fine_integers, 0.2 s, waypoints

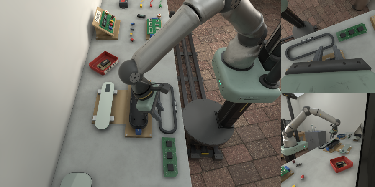R 466 366 95, -46 13 -88, 27 96 0, 34. Camera 533 724 709, 1 -59 -81, -100 -2 0
46569,36556,9463,-3564,-26265,-912,3385

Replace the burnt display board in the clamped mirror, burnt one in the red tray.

45424,39714,9578,-7295,-24736,-2248,3385
